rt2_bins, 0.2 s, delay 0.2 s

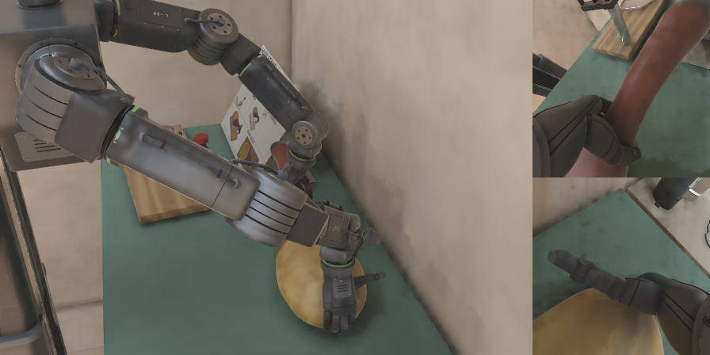R 512 -168 43, 3 49 -87, -5 -87 -49, 58, tips 101 4 42, 18 74 106, 4 75 106, -11 75 102, -25 75 92. L 524 137 104, 38 -6 -92, 89 -26 38, 49, tips 16 -10 104, 19 -69 105, 4 -75 105, -10 -77 102, -22 -79 90. Base. Camera 144 -983 909, 22 82 -53, 96 -27 -1

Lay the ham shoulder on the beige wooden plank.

0 128 128 128 128 128 128 104 128 128 128 128 133 127 128 129 127 128 129 128 127 130 127 128 128 128 128 128 128 147 128 128 128 128 128 128 128 128 128 128 128 128 128 128 128 128 128 128
